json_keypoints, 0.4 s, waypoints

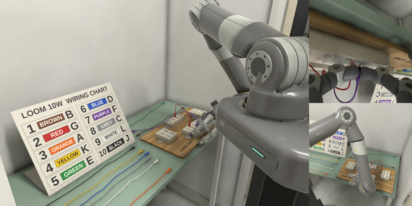R -7 -457 49, 65 -35 -67, 46 89 -2, 0, tips 0 -15 160, 30 95 177, 0 9 160, -30 94 176. Base. Camera 464 377 562, -27 -88 -38, -96 29 1
{"arm": {"points": [-85.1, -414.1, 129.5, -11.2, -465.7, 49.6, -1.8, -447.5, 49.1], "thumb": [0.0, -14.7, 159.6], "index": [30.3, 94.8, 176.5], "middle": [0.0, 9.1, 159.9], "ring": [-30.3, 94.3, 176.2]}, "base": [0.0, 0.0, 0.000]}

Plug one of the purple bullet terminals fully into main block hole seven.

{"arm": {"points": [-85.1, -414.6, 128.6, -11.1, -465.6, 48.4, -2.0, -447.8, 48.1], "thumb": [0.0, 0.3, 148.7], "index": [30.3, 94.7, 176.6], "middle": [0.0, -12.0, 146.9], "ring": [-30.3, 95.1, 176.3]}}
